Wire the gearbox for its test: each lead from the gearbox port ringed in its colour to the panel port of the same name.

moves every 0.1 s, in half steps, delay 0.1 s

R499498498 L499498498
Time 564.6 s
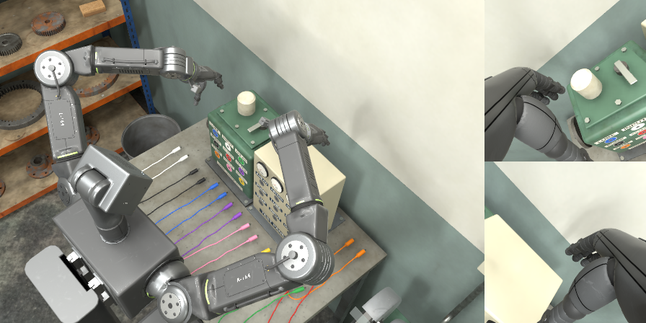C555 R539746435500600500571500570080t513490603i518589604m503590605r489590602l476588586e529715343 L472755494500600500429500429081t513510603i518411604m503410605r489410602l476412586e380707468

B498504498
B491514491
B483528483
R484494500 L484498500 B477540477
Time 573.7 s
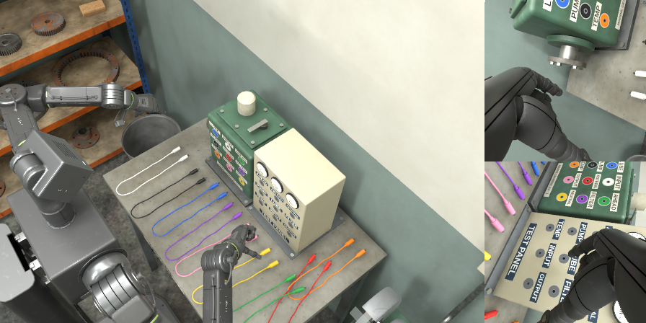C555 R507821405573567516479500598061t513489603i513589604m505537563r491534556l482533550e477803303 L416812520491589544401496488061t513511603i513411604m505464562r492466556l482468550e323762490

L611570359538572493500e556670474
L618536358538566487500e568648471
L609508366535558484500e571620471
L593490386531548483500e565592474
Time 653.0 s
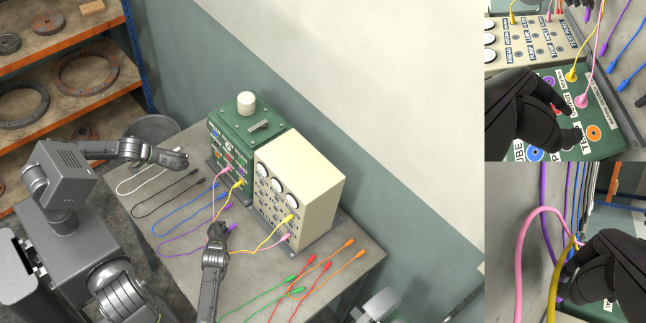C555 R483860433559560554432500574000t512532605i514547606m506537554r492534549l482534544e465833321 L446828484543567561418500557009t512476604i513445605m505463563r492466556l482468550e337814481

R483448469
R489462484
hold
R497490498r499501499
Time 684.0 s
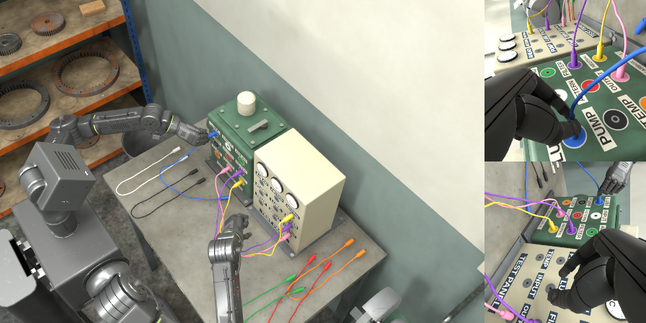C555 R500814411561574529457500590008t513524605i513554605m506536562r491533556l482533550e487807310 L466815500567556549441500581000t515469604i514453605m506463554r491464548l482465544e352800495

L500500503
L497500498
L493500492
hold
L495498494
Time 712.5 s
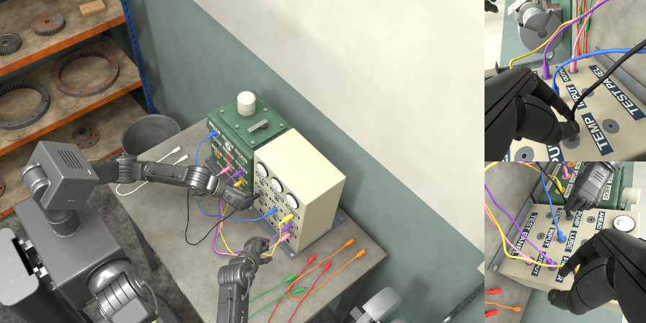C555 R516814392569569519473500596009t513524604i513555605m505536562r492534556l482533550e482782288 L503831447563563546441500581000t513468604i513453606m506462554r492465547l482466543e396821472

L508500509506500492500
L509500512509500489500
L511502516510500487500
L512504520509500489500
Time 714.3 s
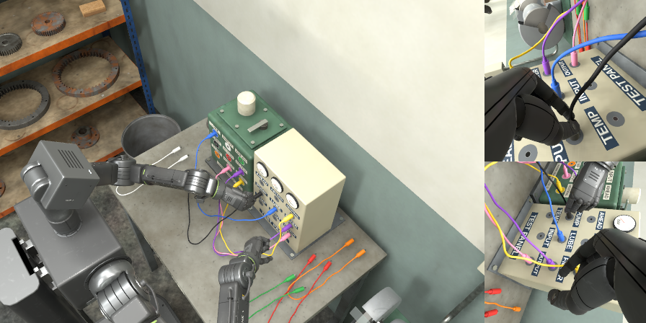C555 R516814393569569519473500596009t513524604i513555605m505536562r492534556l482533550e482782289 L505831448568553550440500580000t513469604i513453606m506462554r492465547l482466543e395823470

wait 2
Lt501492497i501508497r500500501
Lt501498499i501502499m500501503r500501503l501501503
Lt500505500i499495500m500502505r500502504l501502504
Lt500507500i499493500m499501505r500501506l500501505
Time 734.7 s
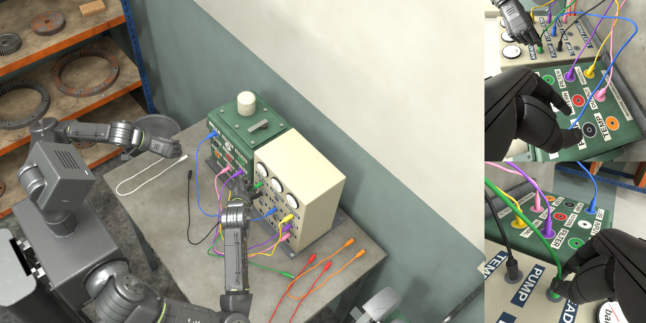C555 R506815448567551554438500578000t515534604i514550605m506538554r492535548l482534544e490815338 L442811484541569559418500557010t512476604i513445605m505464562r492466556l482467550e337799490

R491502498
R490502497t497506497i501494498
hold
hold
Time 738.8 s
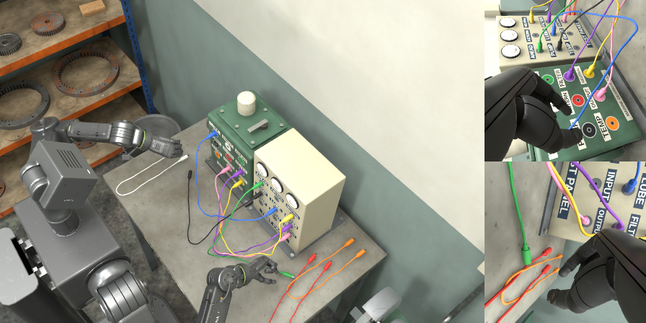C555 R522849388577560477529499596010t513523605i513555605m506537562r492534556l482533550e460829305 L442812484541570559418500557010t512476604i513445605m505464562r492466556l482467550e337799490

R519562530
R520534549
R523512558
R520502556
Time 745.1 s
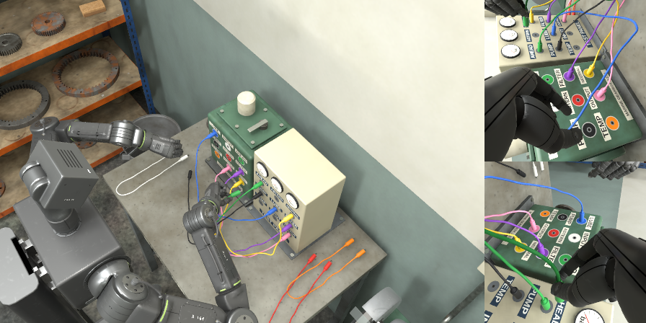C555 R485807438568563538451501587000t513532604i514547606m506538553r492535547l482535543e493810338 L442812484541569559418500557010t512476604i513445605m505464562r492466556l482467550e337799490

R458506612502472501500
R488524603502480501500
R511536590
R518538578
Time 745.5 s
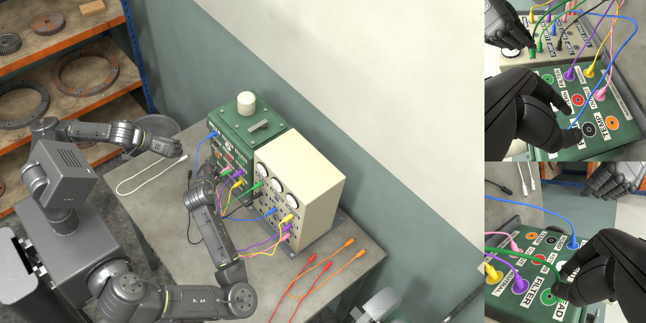C555 R479808457562563547439500579000t513532604i514547606m506538553r492535547l482535543e493809355 L442812484541570559418500557010t512476604i513445605m505464562r492466556l482467550e337799490

R512530565
R501522554
R496512538
hold
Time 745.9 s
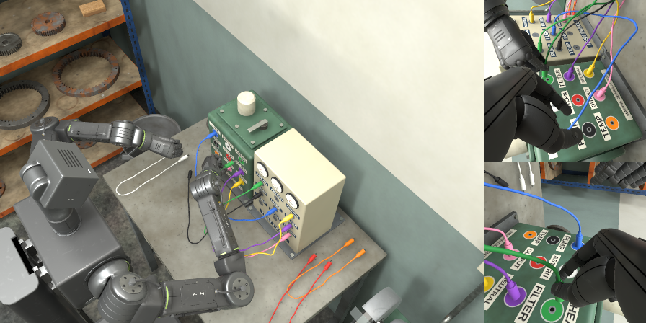C555 R481813468561563548438500578000t513532604i514547606m506538553r492535547l482535543e490810362 L442812484541570559418500557010t512476604i513445605m505464562r492466556l482467550e337799490

hold
hold
hold
hold
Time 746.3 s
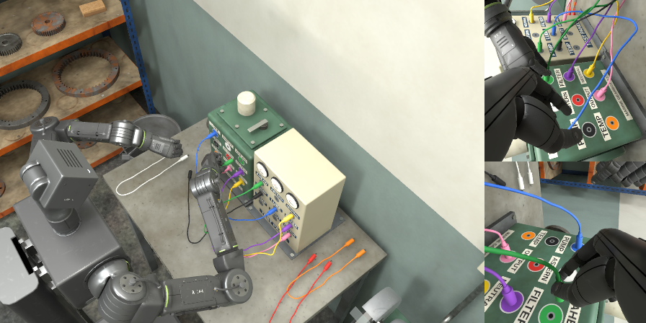C555 R481814469561563548438500578000t513532604i514547606m506538553r492535547l482535543e490810364 L442812484541570559418500557010t512476604i513445605m505464562r492466556l482467550e337799490

hold
hold
R501498496
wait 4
R513504493
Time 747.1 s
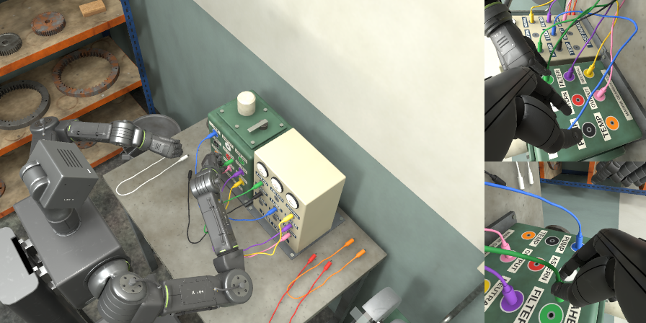C555 R481814469561563549438500578000t513532604i514547606m506538553r492535547l482535543e490810364 L442812484541570559418500557010t512476604i513445605m505464562r492466556l482467550e337799490

R524508488
R528510487
R523508487
R515504491
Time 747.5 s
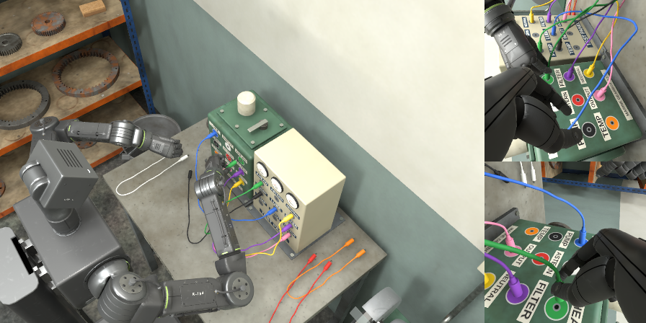C555 R484815468561563549438500578000t513532604i514547606m506538553r492535547l482535543e490810362 L442812484541570559418500557010t512476604i513445605m505464562r492466556l482467550e337799490

hold
R506500499
R504498501
R506498502
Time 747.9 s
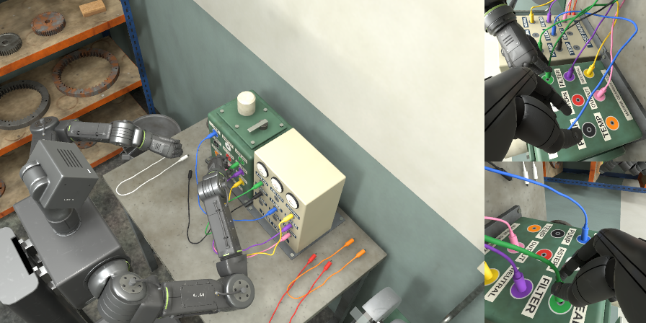C555 R486816468561563548438500578000t513532604i514547606m506538553r492535547l482535543e491810361 L442812484541570559418500557010t512476604i513445605m505464562r492466556l482467550e337799490

R506498502
R506498502
R505498504
R506496505502500497500
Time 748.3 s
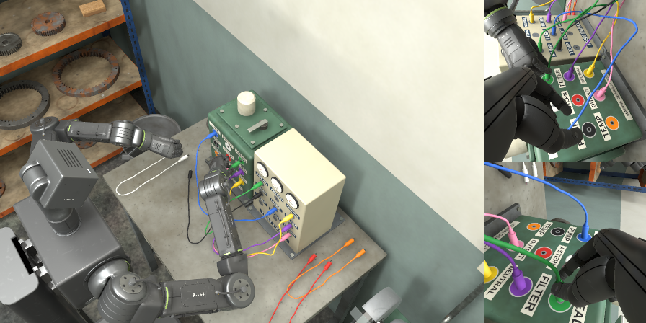C555 R487816469561563549438500578000t513532604i514547606m506538553r492535547l482535543e491809361 L442812484541570559418500557010t512476604i513445605m505464562r492466556l482467550e337799490

R509496507504500495500
R511498509505500494500
R514500508506500492500
R518502509506500492500
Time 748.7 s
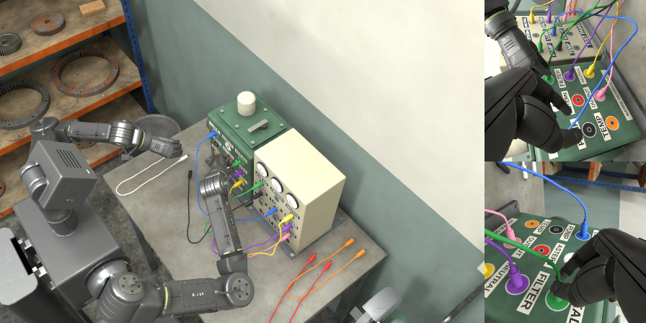C555 R488815470562560550438500578000t514532604i514547605m506538553r492535547l482535543e491809362 L442811484541569559418500557010t512476604i513445605m505464562r492466556l482467550e337799490

R521504509506500492500
hold
hold
hold
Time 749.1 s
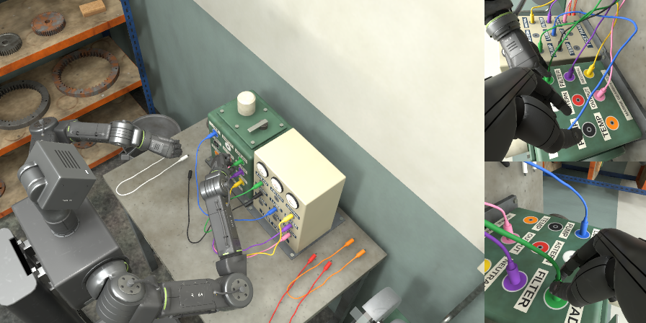C555 R489815471564557552437500578000t515532604i514547606m506538553r492535547l482535543e491810361 L441811484541569559418500557010t512476604i513445605m505464562r492466556l482467550e337799490

hold
R510500500
R502500497
R496500495
R492500494
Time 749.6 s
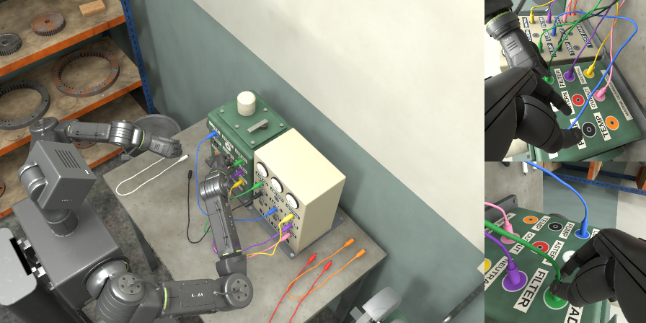C555 R489815470564557552437500578000t515532604i514547606m506538553r492535547l482535543e490810361 L442811484541569559418500557010t512476604i513445605m505464562r492466556l482467550e337799490

R491500493
hold
hold
hold
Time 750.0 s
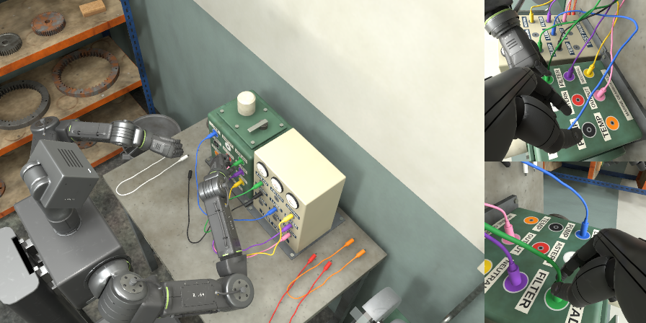C555 R488815470565556551438500578000t513532604i514547606m506538553r492535547l482535543e490810361 L442812484541570559418500557010t512476604i513445605m505464562r492466556l482467550e337799490

hold
Rt501505498i501495498m500500502r500500501l500500501 L498498496
Rt500498500i499502500m500498504r500499503l501499505
Rt500493500i499507500m499499507r500498507l501499506
R498498496t500493500i499507500m500500504l500499505
Rt500494500m500500502l500499503
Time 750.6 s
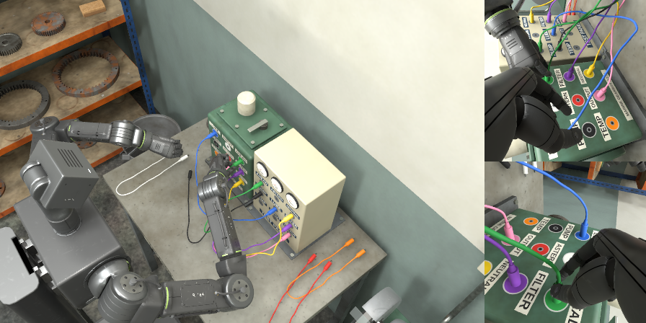C555 R487815470565556552438500578001t512529604i513549605m506536557r492534551l482534547e490811361 L442812484541570559418500557010t512476604i513445605m505464562r492466556l482467550e337799490

Rt500497500m500500502r500500502
Rt500499500
hold
Rm500500502
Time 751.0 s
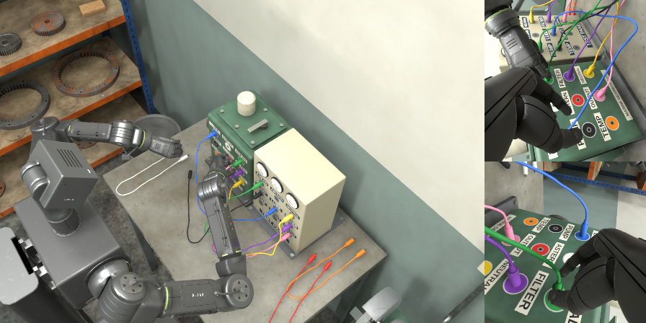C555 R488815470565556551438500578009t512524604i513555605m505537561r492533555l482533550e490811361 L442812484541570559418500557010t512476604i513445605m505464562r492466556l482467550e337799490

hold
Rm500500501
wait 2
R482484484 L487510513502492501500
R467470467 L471524531503482500500
R466458436 L449542552503470500500
R480456411 L430554564503460500500
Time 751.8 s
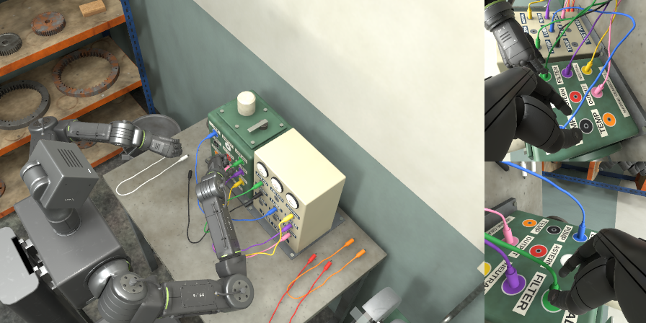C555 R486814468564556552438500578009t512523604i513555605m505537563r492533555l482533550e490811360 L441813487539569561416500554010t512476604i513445605m505464562r492466556l482467550e335798490

R515470390499500502500 L416560569503454500500e424458471
R548486380499498502500 L408560565503452500500e427476461
R573500374 L403558559504452498500e431510442
R581506373499498502500 L401554552506452499500
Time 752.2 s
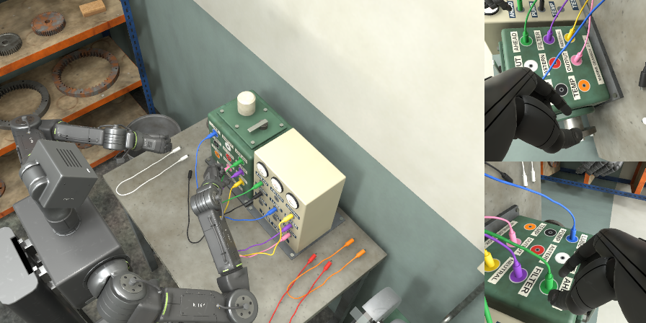C555 R486808453564557552437500578009t512524604i513555605m505537563r492533555l482533550e494809347 L428822498524569569405500533010t512476604i513445605m505464562r492466556l482467550e322791486

R584506373499498502500 L407544544504456501500
R584506373497498500500 L420534534504464501500
R587506372497498500500 L447520519503476502500
R586508374499498502500 L473510509502486501500
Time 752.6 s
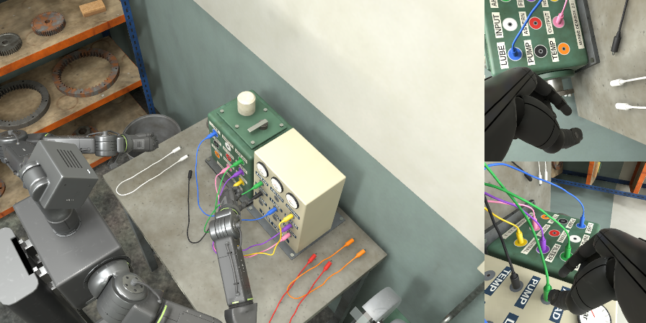C555 R499810432563558552436500577009t512524604i513555605m505537563r492533555l482533550e495801321 L413830506508567573400501510010t512476604i513445605m505464562r492466556l482467550e313797474

R586508374499498502500
R586508374499498502500
R586506374499498502500
R586508377
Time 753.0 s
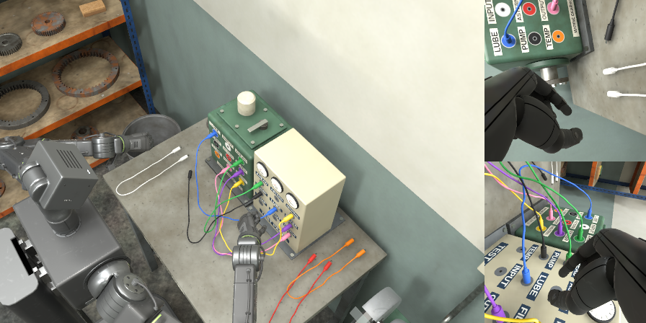C555 R512811412561559553435500576009t512524604i513555605m505537563r492533555l482533550e490786299 L410832507503567574400500504010t512476604i513445605m505464562r492466556l482467550e311799471

R591516386499500502500
R596532403
R599558435
R598582472500498500500
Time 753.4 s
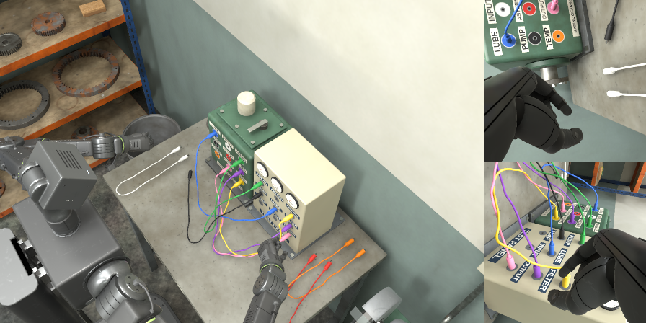C555 R527814393560560553434500575009t512524604i513555605m505537563r492533555l482533550e484775289 L410832507503567574400500504010t512476604i513445605m505464562r492466556l482467550e311800471

R589600509
R580610537
R573614552
R569614558e528594603
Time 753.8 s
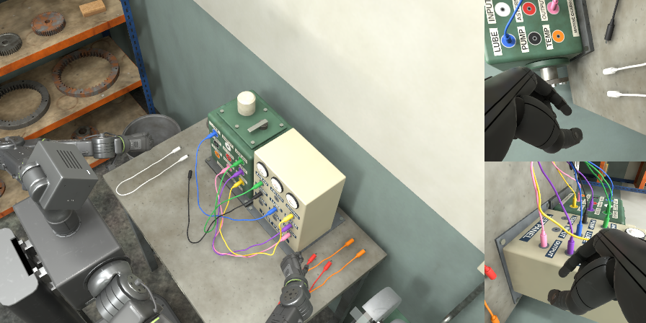C555 R543829391560560554433499575009t512524604i513555605m505537563r492533555l482533550e487787296 L410832507503567574400500504010t512476604i513445605m505464562r492466556l482467550e311800472

R563610556 L496498499
R555604553
R544590544
R533574536
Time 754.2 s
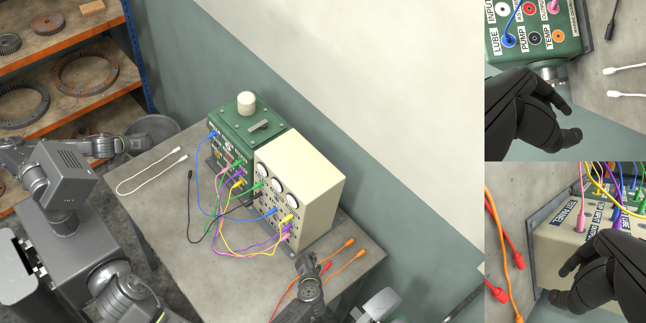C555 R555847399560560554433499575009t512524604i513555605m505537563r492533555l482533550e491802313 L410832507503567574400500504010t512476604i513445605m505464562r492466556l482467550e311800471

R517548524
R507524513
hold
hold
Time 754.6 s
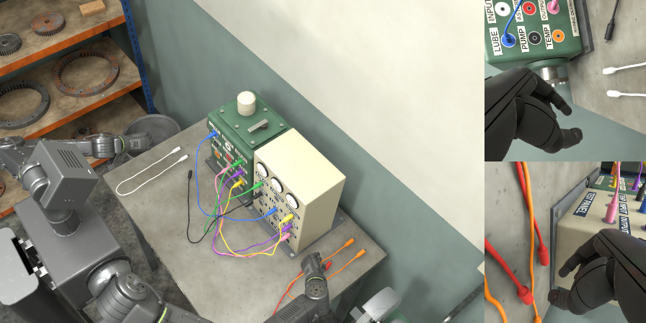C555 R559857404560560553433500575009t512524604i513555605m505537563r492533555l482533550e492808324 L410832508503567574400500504010t512476604i513445605m505464562r492466556l482467550e311800471

hold
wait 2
R497498500
R496498502
hold
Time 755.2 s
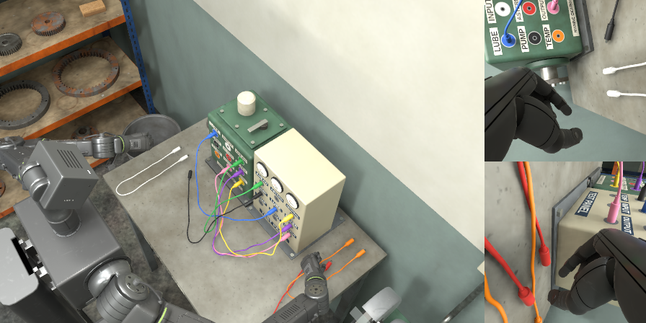C555 R559857404560560553434500575009t512524604i513555605m505537563r492533555l482533550e492808324 L410832508503567574400500504010t512476604i513445605m505464562r492466556l482467550e311800471

hold
hold
hold
B503500500
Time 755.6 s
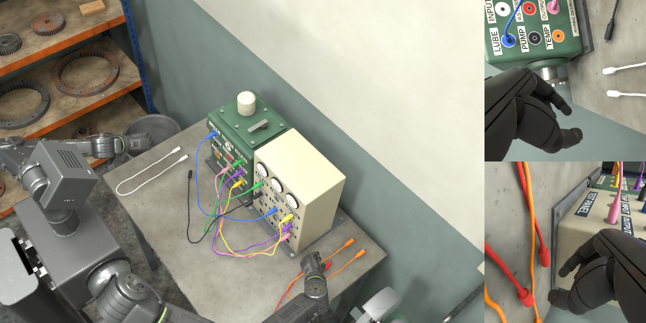C555 R559857405560560553434500575009t512524604i513555605m505537563r492533555l482533550e492808324 L410832507503567574400500504010t512476604i513445605m505464562r492466556l482467550e311800471

B513500500
B527500500
B539500500
B546500501
